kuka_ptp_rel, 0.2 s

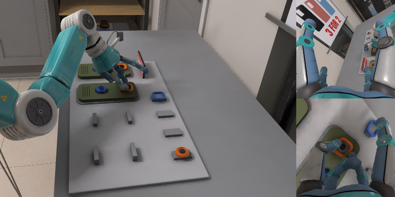R joints 45 6 -39 89 2 -100 153, 541 -74 44, 55 -15 -82, -26 -97 0, 24, tips 0 -20 126, 73 0 123, 0 17 124, 17 0 79. L joints 36 50 7 105 -62 67 -121, 470 240 394, 29 -95 -7, -96 -29 4, 126, tips 0 73 123, 73 0 123, 0 -73 123, -73 0 123. Torso joints 461. Base. Camera 277 -808 511, 35 75 -55, 92 -39 6

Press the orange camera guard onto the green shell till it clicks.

R: PTP_REL {A1 0.35, A2 -0.11, A3 0.31, A4 -0.01, A5 0.13, A6 -0.36, A7 -0.24}
R: GRIP(23.4)
R: SET_thumb({thumb_x 0.0, thumb_y 1.2, thumb_z -2.4})
R: SET_middle({middle_x 0.0, middle_y 1.1, middle_z -1.7})
L: PTP_REL {A1 0.07, A2 -0.07, A3 -0.12, A4 -0.20, A5 -0.03, A6 0.03, A7 -0.12}
